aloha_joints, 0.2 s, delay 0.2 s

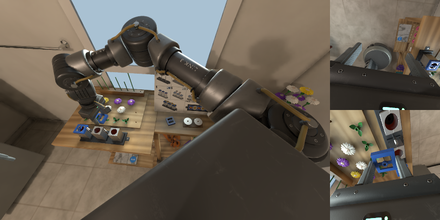R joints 100 -7 -107 76 -67 7 130, 549 71 169, 12 12 -99, -71 70 0, 50. L joints 120 56 -129 106 -73 12 -1, 479 443 202, 0 0 -100, 68 -74 0, 110. Torso joints 813. Base. Head -34 54. Camera 111 -39 649, 49 -33 -81, -56 -83 0
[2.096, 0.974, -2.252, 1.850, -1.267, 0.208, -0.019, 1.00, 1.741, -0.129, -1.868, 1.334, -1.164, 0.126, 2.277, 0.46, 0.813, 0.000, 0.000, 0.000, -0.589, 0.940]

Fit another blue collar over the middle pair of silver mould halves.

[2.095, 0.967, -2.250, 1.849, -1.267, 0.208, -0.014, 1.00, 1.740, -0.123, -1.868, 1.336, -1.162, 0.124, 2.274, 0.37, 0.813, 0.000, 0.000, 0.088, -0.588, 0.940]
